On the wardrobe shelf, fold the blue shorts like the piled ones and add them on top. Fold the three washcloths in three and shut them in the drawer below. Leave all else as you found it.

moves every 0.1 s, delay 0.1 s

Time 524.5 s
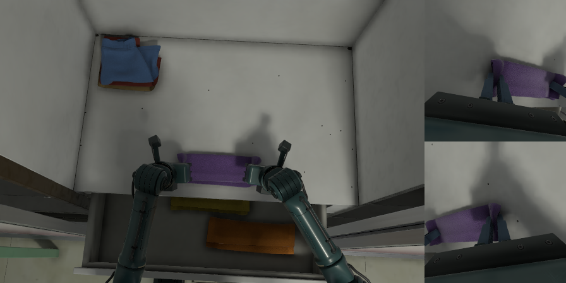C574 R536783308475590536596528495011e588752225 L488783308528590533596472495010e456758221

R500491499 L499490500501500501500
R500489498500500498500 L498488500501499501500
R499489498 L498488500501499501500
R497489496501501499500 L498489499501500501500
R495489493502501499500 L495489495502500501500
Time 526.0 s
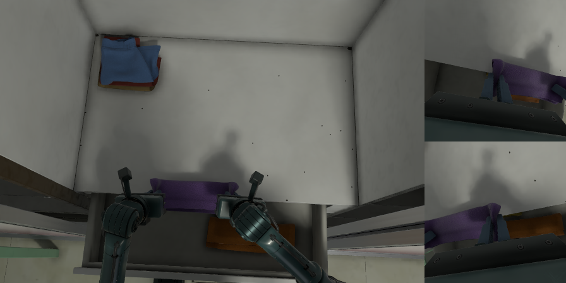C574 R518771286482590541598521496010e582755221 L470771287521589540598479496010e446760202

R477505476 L477506476499500502500
R485503484 L485504485
hold
L500500500
hold
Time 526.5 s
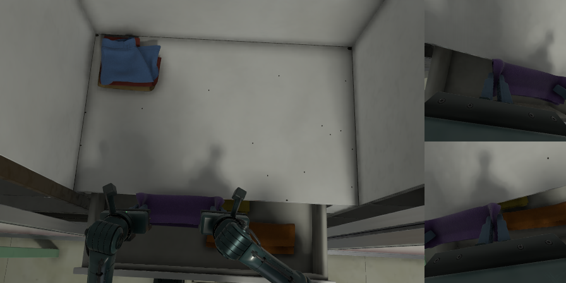C574 R510773278483590540598520496010e576757218 L462773279519590539598481497010e440758192

R501501500500500499500
hold
R500500500
hold
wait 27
R492507494499499499500 L491507493498500502500
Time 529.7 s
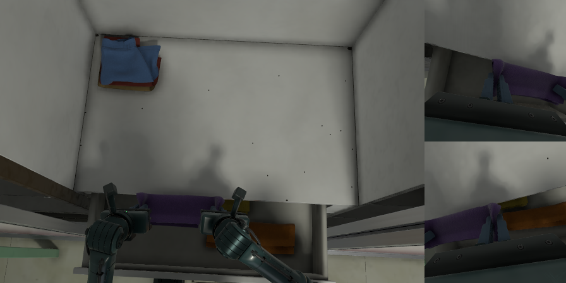C574 R510773278484590540598519496010e575757218 L463773279519590539598481497010e441759192

R484514487497499498500 L483514487497500503500
R480517485496499497500 L480518485496501503500
R482518487496499497500 L482519487496501503500
R485520489496500498500 L485520490496500503500
R488521492496500498500 L487521492496500503500e497498492
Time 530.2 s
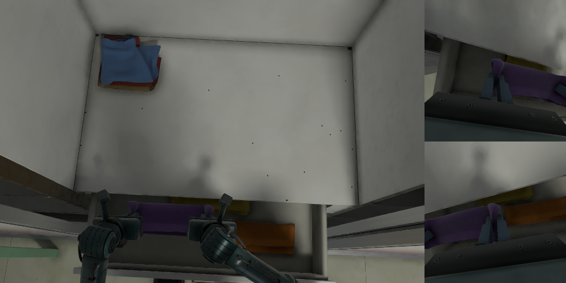C574 R503780272486593535599516496010e570758216 L455780274516593534599484497010e436757186

R489523494494499498500 L489523495494501503500e498500499
R491525497492499498500 L491526496492501503500
R493527498491499498500 L493528498491501503500
R495529498491498498500e493498507 L494529498492501503500
R495528498491498498500e496497511 L494528499492501503500
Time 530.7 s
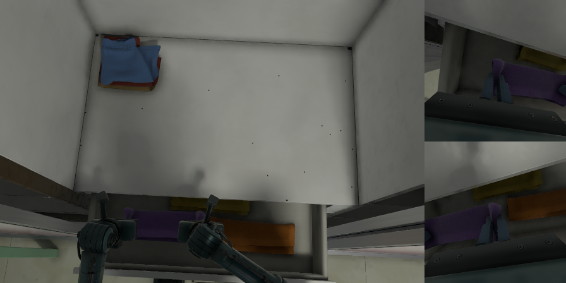C574 R498792270489597524599512495010e564758216 L450793271512597523599488497009e435756185

R496526499492499498500e495497511 L495526499492501503500
R497523500493500498500 L497523500493501503500
R498521499495500498500 L497521500495501503500
R498519500496499498500 L497519500496500502500
R499518500496499499500 L498518499496500502500
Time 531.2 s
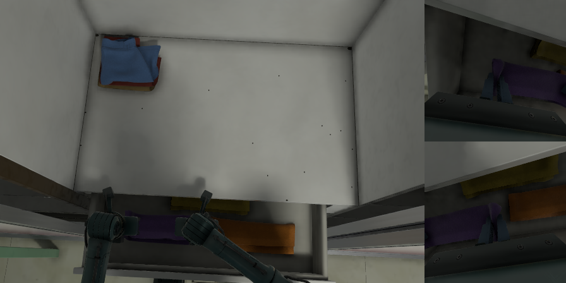C574 R496806270493599510600508495010e561757220 L448806271508599510600492497009e434757191

R499516500496499499500e497498507 L499516500496501502500
R500514499496500498500e498497508 L499513500497501502500
R500508500e499498506 L499508500498500502500
hold
hold
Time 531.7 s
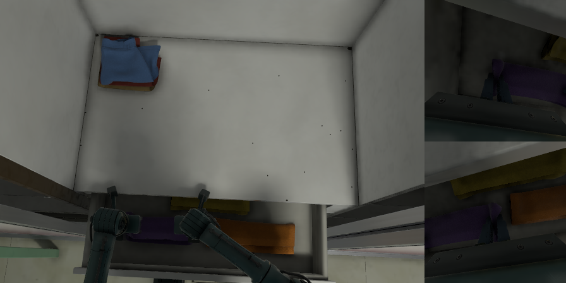C574 R495814270495600504600505496010e559756223 L447814271505600504600495497009e435758194

hold
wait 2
R500505499 L500505500
R500510499 L500510500
R500512500499499500500 L500512500
R500512500 L500511500
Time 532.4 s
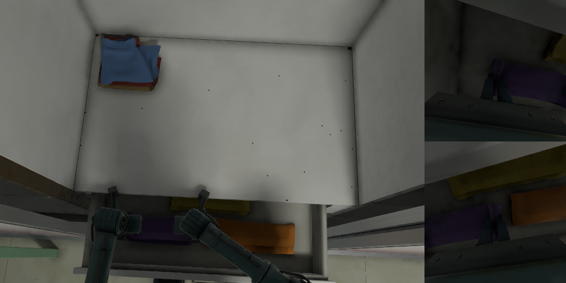C574 R495816269495600504600505496010e559756223 L447816271505600503600495497009e435758194

R501512500 L500512500499501500500
R501511499500500500510 L500511500499501500510
R503506500 L497506500500500502500
R504501500500500499506 L495500500501500504506
R505498500 L495497500500500506500
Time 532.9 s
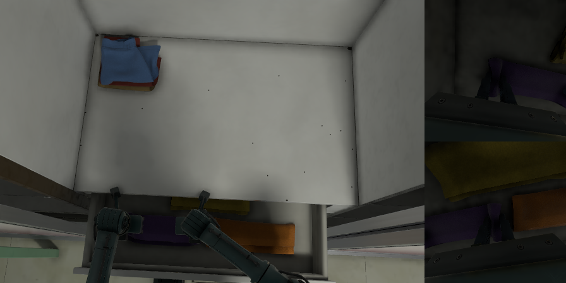C574 R495821269495600503600505496020e558756223 L447821271504600503600496497019e436758195

R505498500500500498511 L494496500500500506512
R506498500 L494496501500500506500
R506498500500500498514 L494497500500500506515
R506498500 L495497500501500506500
R505498500500500499515 L494497500501500506515
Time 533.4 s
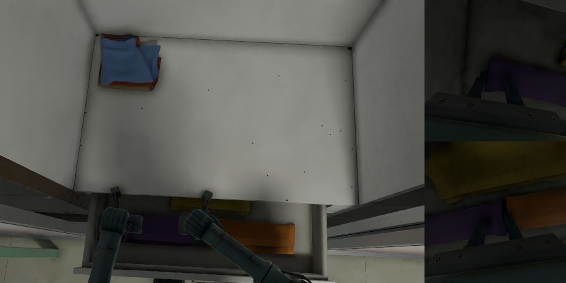C574 R498820269498600503600503496043e560756223 L444819271494600503600506497044e435758195

R506498500500500499500 L494498500500500506500
R506499500500500498500 L495497501500500505500
L497498500500500503500
hold
hold
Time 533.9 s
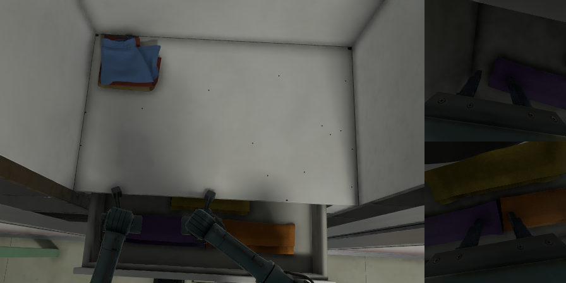C574 R501820269500600503600500496058e561756223 L441818271485599504599515497059e435758195

hold
R500486500504500500500 L501488500504500497500
R500472500508500500500 L502475500508501495500
R500467500510500500500 L503468500510501494500
R501468501510500499491 L504467500510501494500
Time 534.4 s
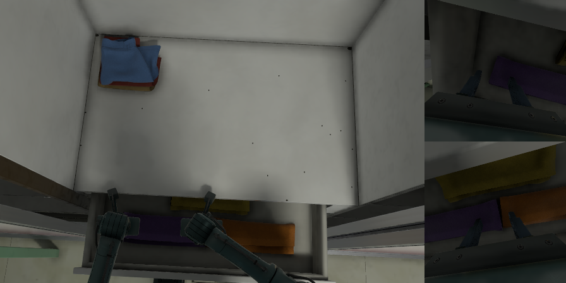C574 R501812269500599510600501496058e563757221 L442811271489599511599511497059e434757192

R502468501511500499500 L504465501510501494500
R504467500512500499482e512500498 L505463502511501494500
R506468500513500499500 L506463503511500494500
R506469501513500499480 L507465503511500495500
R506473500512500499500 L506469504510500496500
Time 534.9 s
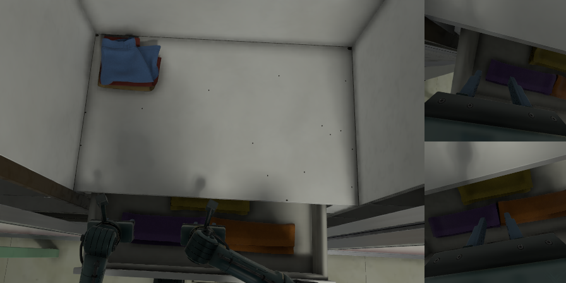C574 R503795269501595531600500496035e569757219 L444792272500595530600501497059e431755183

R505476500510500500469 L505473505509500497500
R505480499509500500500 L504476506509500497500
R504482499509500499500 L504480506508500497500
R503489499506500499500 L502488504
hold
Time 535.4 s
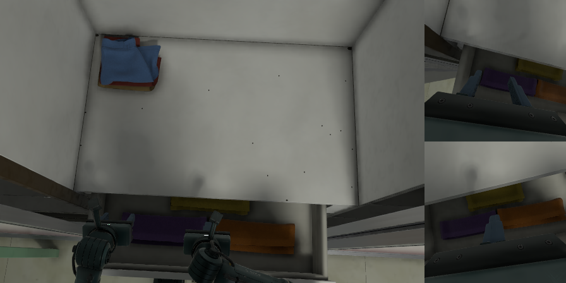C574 R506783268502588548600500496000e573757218 L447779274505589545600496496059e431754179

hold
hold
hold
hold
B495500500
B484500500
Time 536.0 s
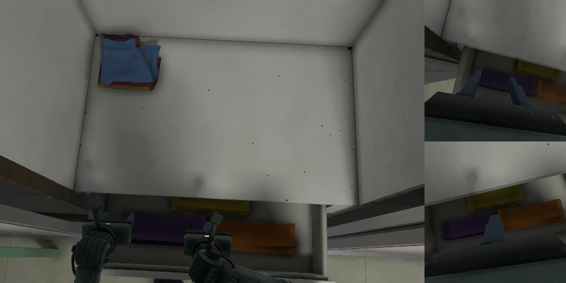C574 R506783269502588548600500496000e573757218 L447779274505589545600496496059e431754179

L500499499501500500500 B469500500
B455500500
B446500500
B445500500
B451500500
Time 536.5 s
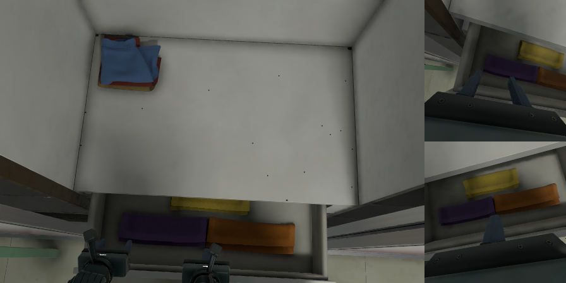C574 R505783248502588548600500496000e572757201 L446779254505589546600496496059e430753161

B463500500
B478500500
hold
hold
hold
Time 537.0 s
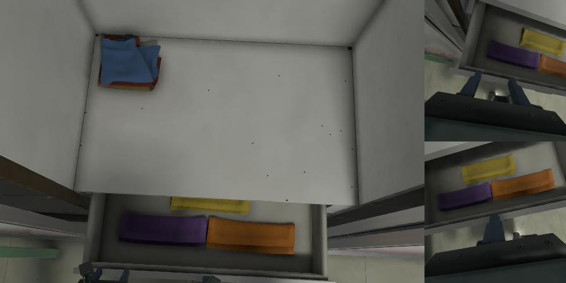C574 R504783234502587548600500496000e572757183 L446779240505589546600496496059e430753144

hold
hold
hold
R500501493
R500503487
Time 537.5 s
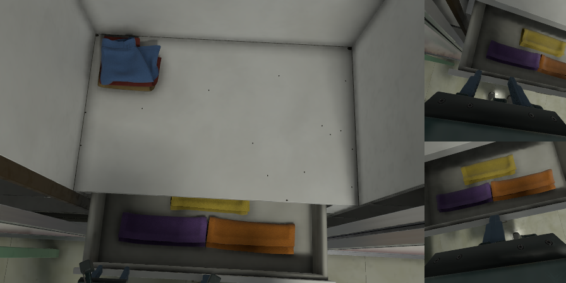C574 R505783235502588548600500496000e572757184 L446779240505589546600496496059e430753145

R499506484
R499511486e506500497
R500521488e510499501
R501530490e510499500
R500529494e506500497
